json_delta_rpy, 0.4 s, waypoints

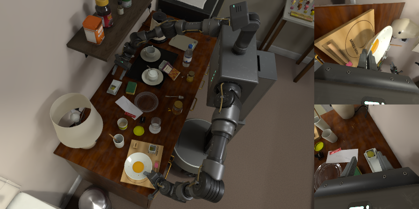R 727 -96 147, 31 66 -68, 91 -42 0, 60. L 391 527 96, 64 -42 -64, 54 -35 77, 4. Base. Camera 342 865 1458, 4 -51 -86, -98 -18 6

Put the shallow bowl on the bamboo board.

{"right": {"position": {"x": -0.1, "y": -0.3, "z": 0.1}}, "left": {"position": {"x": 0.3, "y": -1.5, "z": -29.0}, "rotation": {"roll": -0.1, "pitch": -0.4, "yaw": 0.9}, "grip": 0.00}, "base": {"forward": 0.2, "left": 0.0, "turn_left": 0.0}}
